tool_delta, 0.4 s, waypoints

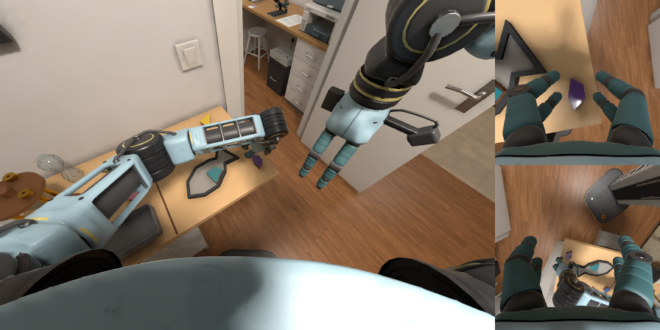R 163 271 191, 0 100 0, -65 0 -76, 112, tips 19 -66 131, 19 66 131, -19 66 131, -19 -66 131. L 34 511 385, -14 93 35, 93 0 37, 50, tips 19 33 131, 19 -33 131, -19 -33 131, -19 33 131. Base. Camera 571, 0 85 52, 100 0 0

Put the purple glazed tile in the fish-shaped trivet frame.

R499501500m500500500 L487499532500500500499t500500500i500500500m500500500r500500500 B500500500
